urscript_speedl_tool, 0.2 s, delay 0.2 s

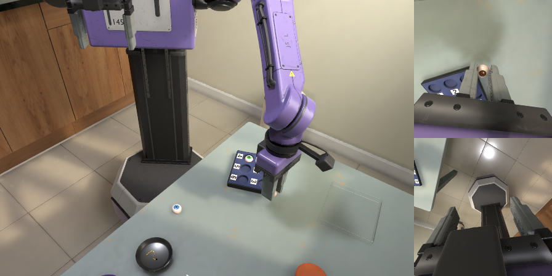R -210 263 646, 0 100 0, -100 0 4, 94. L 152 523 463, 0 100 0, -71 0 -70, 22. Camera 1331, 1 63 77, 100 -1 0

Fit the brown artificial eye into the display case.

speedl(in_tool([0.000, 0.000, 0.000, 0.00, 0.00, 0.00]), a=5) # right
rq_move(0) # right
speedl(in_tool([-0.073, -0.052, 0.002, 0.02, -0.02, 0.67]), a=5) # left
rq_move(203) # left
